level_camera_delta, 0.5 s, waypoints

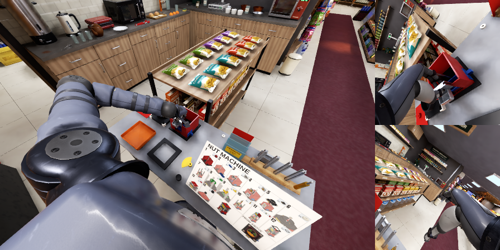R 540 259 40, 11 82 56, 15 -57 81, 96, tips 15 -12 123, 21 106 124, 4 106 125, -13 107 122, -28 104 102. L -49 581 490, -21 96 16, -62 -1 -79, 7, tips 15 -35 124, 24 -57 125, 6 -57 125, -10 -43 56, -22 -42 51. Base. Head 36 52. Camera 736, 0 79 61, 100 0 0

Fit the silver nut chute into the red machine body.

R500500500t500500500i500500500m500500500r500500500 L498505502497500497493t502480492i498510496m499510495r500500500l501501500
